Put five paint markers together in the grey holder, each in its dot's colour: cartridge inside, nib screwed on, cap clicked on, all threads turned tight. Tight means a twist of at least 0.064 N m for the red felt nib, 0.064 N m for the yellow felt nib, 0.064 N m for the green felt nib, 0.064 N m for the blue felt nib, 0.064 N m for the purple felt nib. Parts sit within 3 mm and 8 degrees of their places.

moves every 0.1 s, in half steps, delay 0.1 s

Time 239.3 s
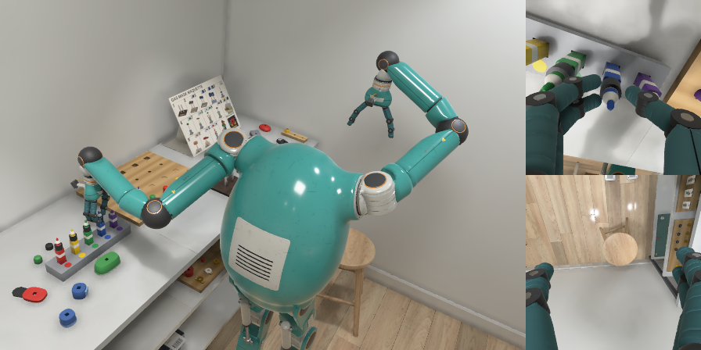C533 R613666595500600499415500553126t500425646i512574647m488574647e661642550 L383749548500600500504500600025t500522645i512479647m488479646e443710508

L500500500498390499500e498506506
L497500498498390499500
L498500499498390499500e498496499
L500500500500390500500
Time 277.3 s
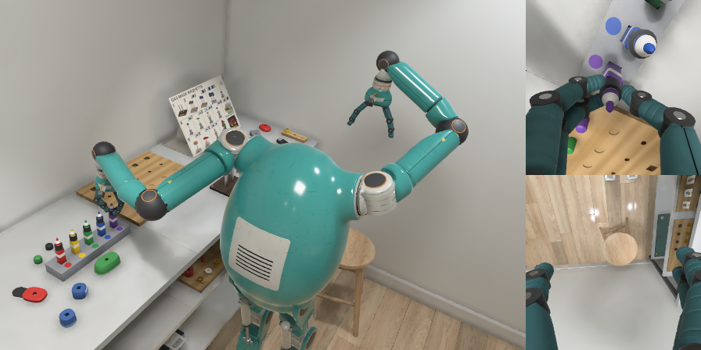C533 R613666595500600500415500553126t500425646i512574647m488574647e661642550 L390751560500600500407500537014t500515646i512484646m488485647e440700506

L502500501502616501500e503510502
L502500501501616498500
L502500501500616500500e500496500
L502500501502616501500e503510500
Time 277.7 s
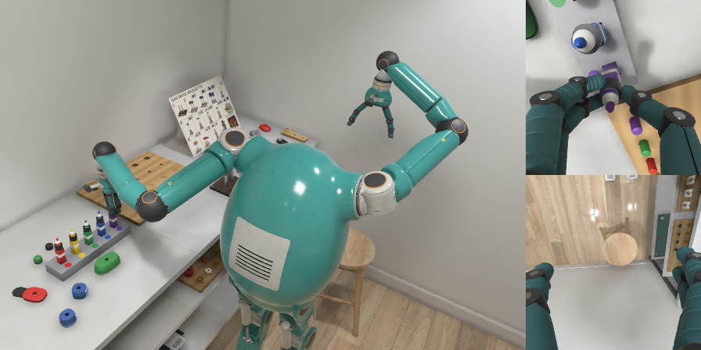C533 R613666595500600499415500553126t500425646i512574647m488574647e661642550 L390751560500600500460501592014t500515646i512484646m488485647e440700506

L503500500502616501500e501502498
L501500498500616500500e501498498
L501500498500616500500e502504501
L503500500501614498500
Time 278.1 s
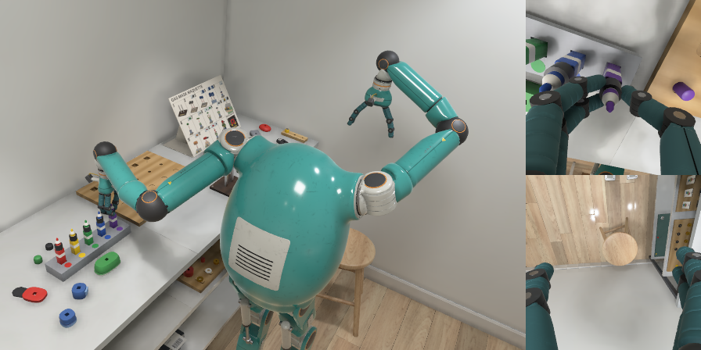C533 R613666595500600499415500553126t500425646i512574647m488574647e661642550 L390751560500600500545500589014t500515646i512484646m488485647e440701506

L501500498501614498500e501500498
L500500497502606501500e504512501
L501500498502596501500
L500500500500586500500t500491497i500508498m500507498e498488496
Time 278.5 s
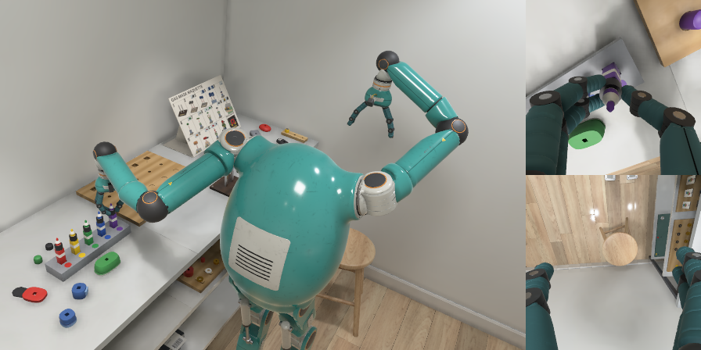C533 R613666595500600500415500553126t500425646i512574647m488574647e661642550 L391751559500600500596500528014t500515646i512484646m488485646e441700505

L500500500500578500500t500490496i500508497
L500500500501570498500t500489495i500509496m500508497e502512504
L500500500501562498500t500487494i500511495m500508497
L500500503500538500500t500486494i500514495
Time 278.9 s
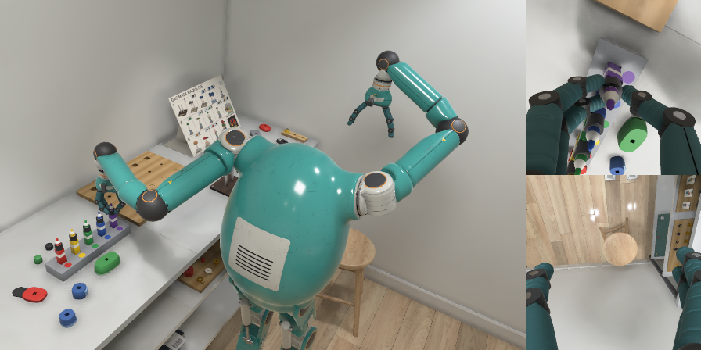C533 R613666595500600499415500553126t500425646i512574647m488574647e661642550 L391751559500600500596500471013t500515646i512482647m488488646e441701505

L500500503500514500500t500487495m500505499e499504502
Li500515495
hold
Lt500490496i500511496m500503499
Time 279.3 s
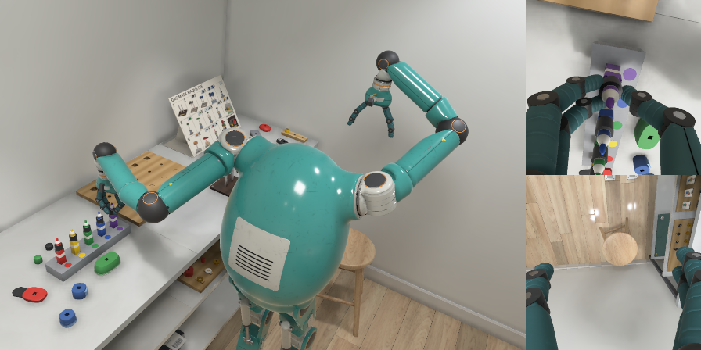C533 R613666595500600500415500553126t500425646i512574647m488574647e661642550 L391751559500600500592500461013t500515645i512482647m488489646e441701505

L502498501t500497499i500504499m500501500
Lt500501500i500499500m500499500
Lt500502500i500498500m500498500
L500496503t500503500i500497500m500496500
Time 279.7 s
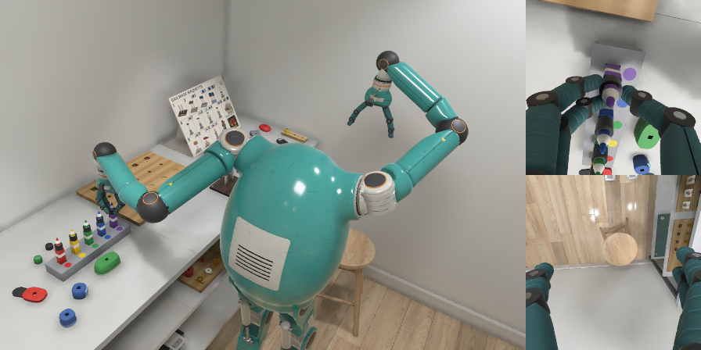C533 R613666595500600500415500553126t500425646i512574647m488574647e661642550 L391751559500600500592500461015t500517646i512480647m488488646e441701505

L500490503t500504500i500496500m500495500
L500480500t500507500i500496500m500490500
L501460498500498500500t500505500i500499500m500490500
L503442502500494500500m500494501
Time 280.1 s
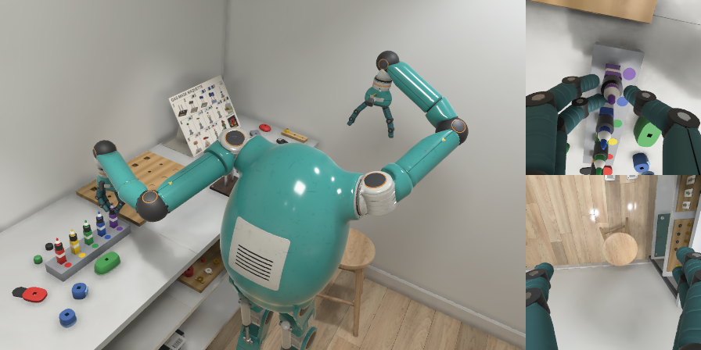C533 R613666595500600500415500553126t500425646i512574647m488574647e661642550 L391747559500600500592500461026t500522646i512476647m488481646e440698505

L505434509500486500500
L511438519500478500500e484476508
L518464529500476500500m500501500e484494513
L523492541500474500500e484506520
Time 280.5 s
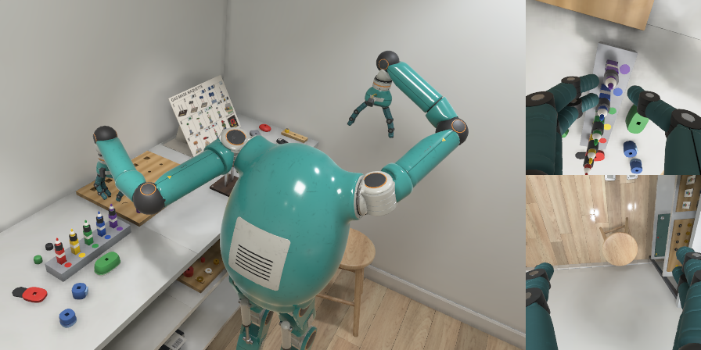C533 R613666595500600500415500553126t500425646i512574647m488574647e661642550 L393734562500600500596500473030t500524646i512477647m488477647e437693506

L532512559498464499500e482518529
L541524576498452499500e476530540
L545530585500442500500e473536547
L547530586500436500500e473540553
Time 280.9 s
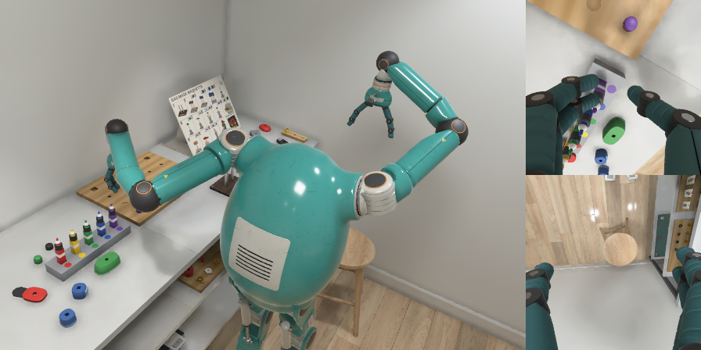C533 R613666595500600500415500553126t500425646i512574647m488574647e661642550 L400737577500600500600500503030t500524646i512477647m488477647e432699514

L548530584500432500500e475542564
L548528587500432500500e473524560
L548530587500434500500e471510562
L548532587500436500500e470502563
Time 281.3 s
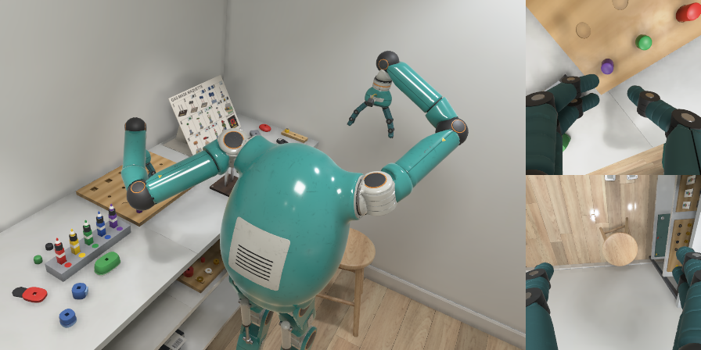C533 R613666595500600500415500553126t500425646i512574647m488574647e661642550 L411744596500600500586500551030t500524646i512477647m488477647e426705528

L548536584500440500500e475504567
L546540583502444501500e481516572
L541546576502454501500e483508566
L536548567500464500500e488510560
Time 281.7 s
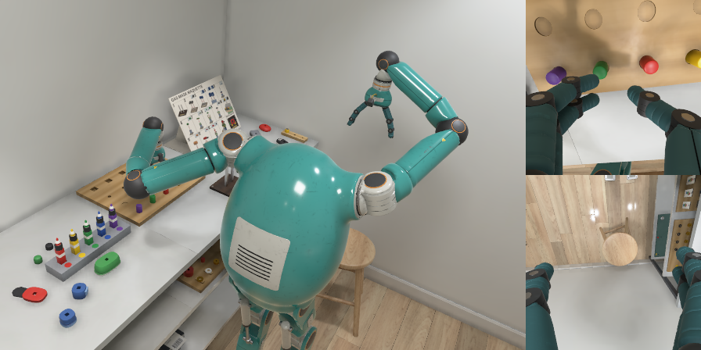C533 R613666595500600500415500553126t500425646i512574647m488574647e661642550 L421752615500600500557500582030t500524646i512477647m488477647e421706543

L524546544500478500500e499520540
L514536524503490500500
L507520508
hold
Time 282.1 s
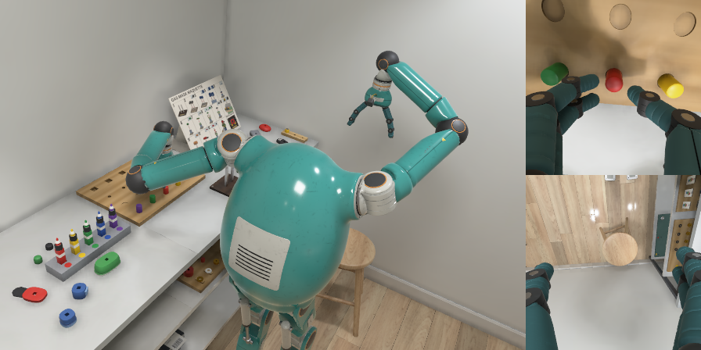C533 R613666595500600499415500553126t500425646i512574647m488574647e661642550 L426762623500600500544500590030t500524646i512477647m488477647e421710549

hold
hold
L498514499
L500526497
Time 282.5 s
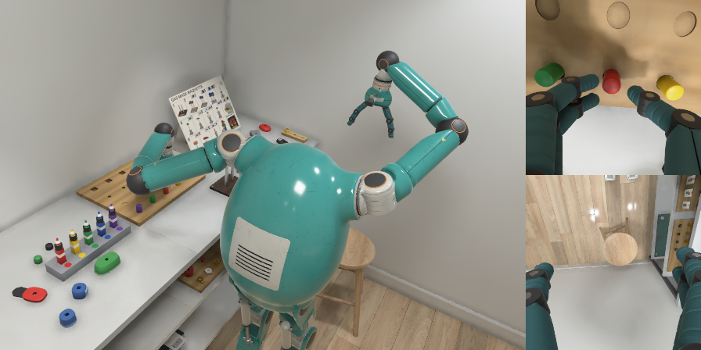C533 R613666595500600500415500553126t500425646i512574647m488574647e661642550 L426763623500600500544500590030t500524646i512477647m488477647e421710549

L501528498
L500524500
L500514500
L500506500
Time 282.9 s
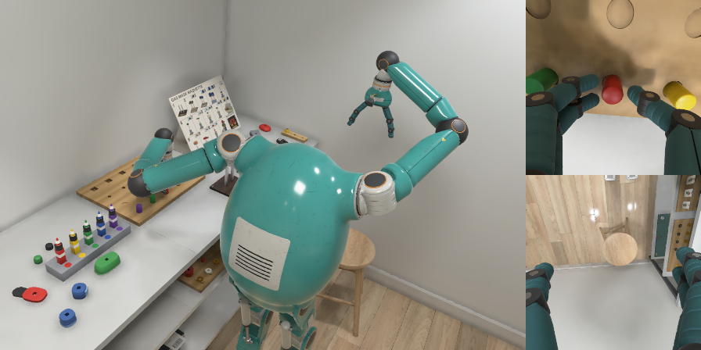C533 R613666595500600500415500553126t500425646i512574647m488574647e661642550 L426768623500600500545500590030t500524646i512477647m488477647e422712548

hold
hold
Lt500495500i500505500m500505500
Lt500494500i500506500
L502502501t500494500i500506500m500506500
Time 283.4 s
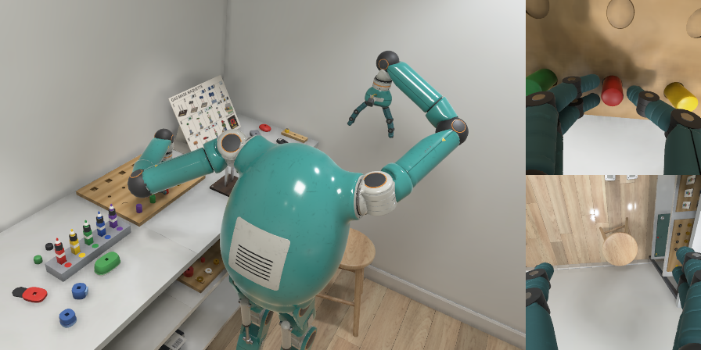C533 R613666595500600500415500553126t500425646i512574647m488574647e661642550 L426768623500600500545500590023t500520646i512480647m488480647e422712549

Lt500494500i500506500m500506500
L500500500t500494500i500506500m500506500
L498496499t500499500i500506500m500506500
L498482499t500490496i500508497m500507497
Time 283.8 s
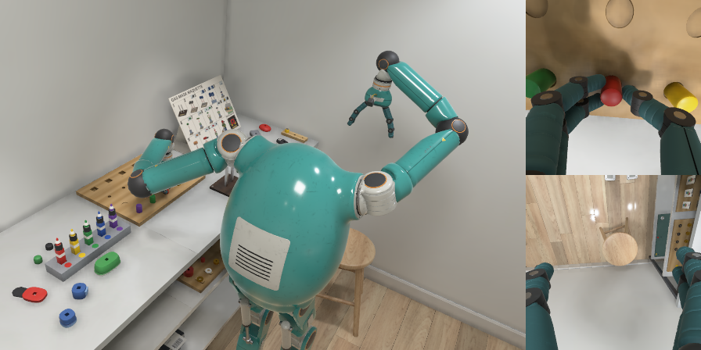C533 R613666595500600499415500553126t500425646i512574647m488574647e661642550 L426768623500600500544500590015t500518647i512485648m488485648e422712549

L498466496t500480490i500514493m500514493
L491446483498496499500t500472484i500519490m500519490
L481430467498490499500t500476487i500516492m500517492
L471430446499484502500t500479490i500515494
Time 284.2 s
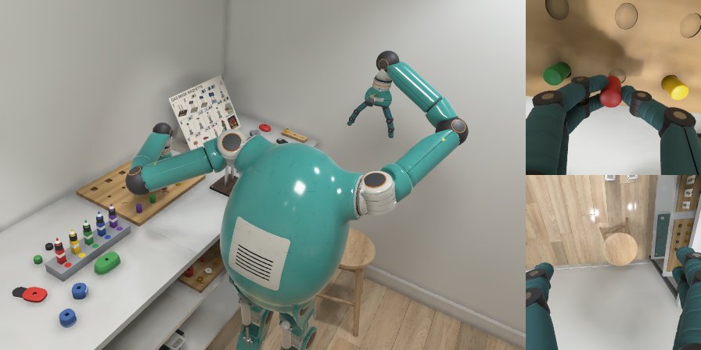C533 R613666595500600499415500553126t500425646i512574647m488574647e661642550 L424757619500600500541500591011t500514644i512486646m488485646e421706545

L461440430499478502500t500477489i500517493m500519492e507474439
L454448423498472499500t500476488i500518492m500520491e515480433
L452456419498468499500
L452464416497466500500
